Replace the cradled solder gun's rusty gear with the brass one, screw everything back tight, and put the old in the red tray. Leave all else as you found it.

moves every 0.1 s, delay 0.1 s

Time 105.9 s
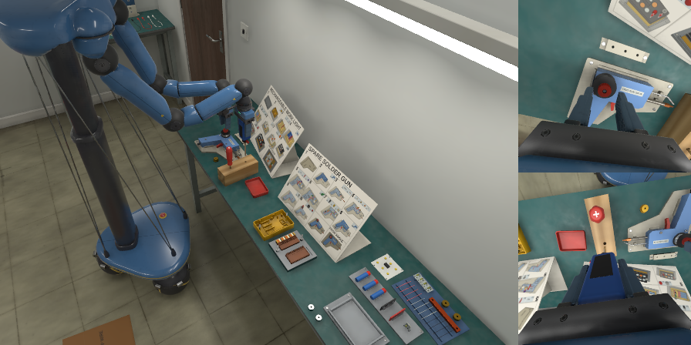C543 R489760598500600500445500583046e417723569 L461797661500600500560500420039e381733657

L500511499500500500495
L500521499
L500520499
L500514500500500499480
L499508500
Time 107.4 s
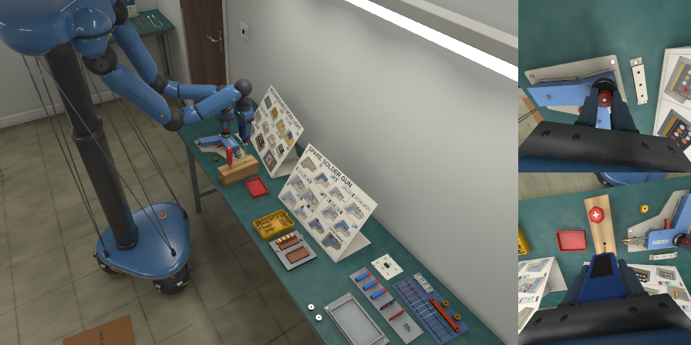C543 R489760598500600500445500583046e417723569 L461805661500600500599500516024e382733657

L501503498499444500500
R501499500 L501503498499444500500
L501503499500444500500
L501503499500444500500
L501503499499443500500
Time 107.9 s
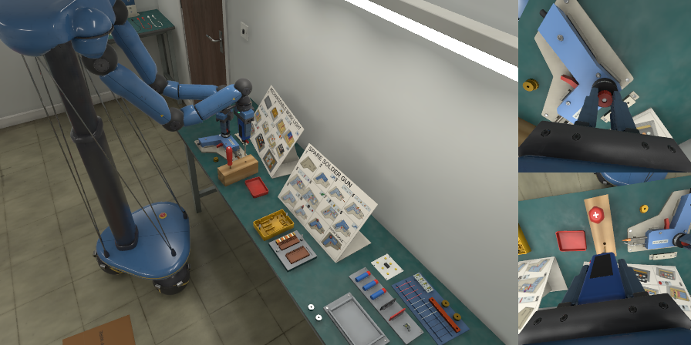C543 R489760598500600500445500583046e418723569 L460805661500600500535500594024e382733657

L501503499500444500500
L501503499500444500500
L501503499500444499500
L501503500500444499500
L501503500500444500500
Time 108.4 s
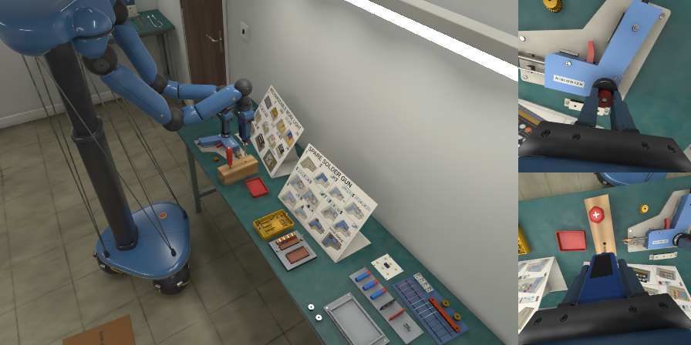C543 R489760598500600500445500583046e418723569 L461805660500600500443500582024e382733657

L501503500500444500500
L501503500500443500500
L501503500500443500500
L500503500500444500500
L500503500500444500500
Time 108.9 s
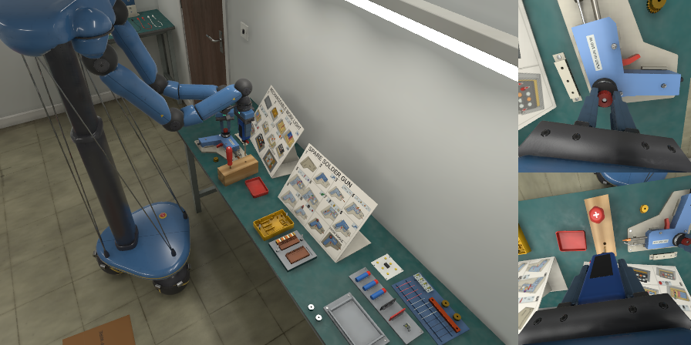C543 R489760598500600500445500583046e418723569 L461805660500600500402500480024e382733657

L500503500500444500500
L500503500500448500510
L500503500500467500508
L499503500500488500500
hold
